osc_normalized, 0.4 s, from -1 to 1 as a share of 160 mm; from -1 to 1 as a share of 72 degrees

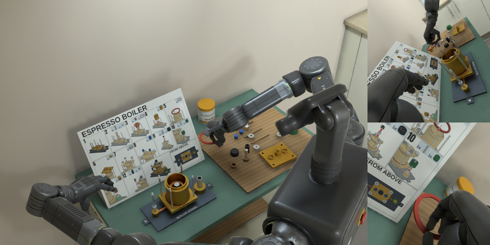R 485 -305 101, 1 -1 -100, 89 -45 1, 0, tips 18 36 106, 19 54 107, 7 44 68, -10 41 60, -22 41 55. L 596 193 209, -4 -28 -96, 10 95 -28, 96, tips 15 12 123, 21 -106 124, 4 -106 125, -13 -107 122, -28 -104 102. Base. Camera -147 727 1281, 45 -60 -66, -83 -56 -6

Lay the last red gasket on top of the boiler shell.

[-0.053, 0.536, 0.224, -0.009, -0.012, 0.000, 0.99, -0.001, 0.006, 0.001, 0.004, -0.011, -0.003, 0.000, 0.006, -0.012, -0.001, 0.006, -0.011, -0.002, -0.001, -0.006, 0.002, 0.002, -0.002, 0.000, 0.000, 0.000, -1.00, 0.000, 0.000, 0.000, 0.000, 0.000, 0.000, 0.000, 0.000, 0.000, 0.000, 0.000, 0.000, 0.000, 0.000, 0.000, 0.000, 0.000, 0.000]
